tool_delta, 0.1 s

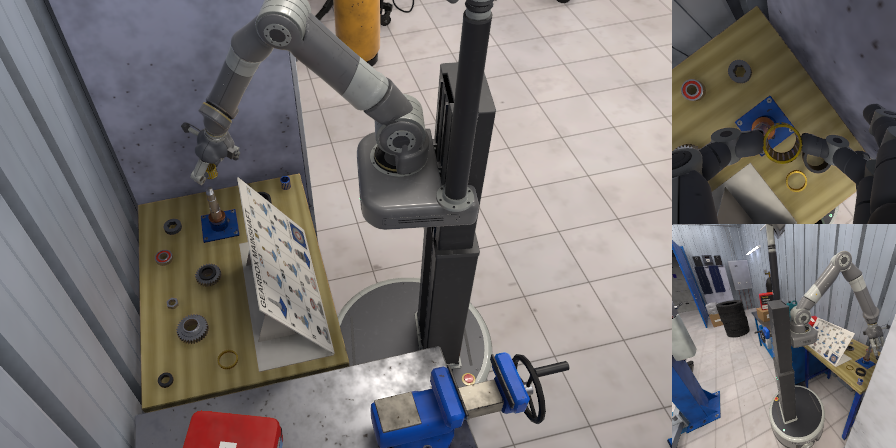R -451 1305 1354, -30 94 17, 46 -1 89, 33, tips 0 -31 158, 30 95 176, 0 25 160, -30 95 176. Base. Camera 1513, -4 76 65, 100 6 0

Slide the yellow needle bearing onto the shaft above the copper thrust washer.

R501487495507501484485t500506498i500500500m500489496r500500500
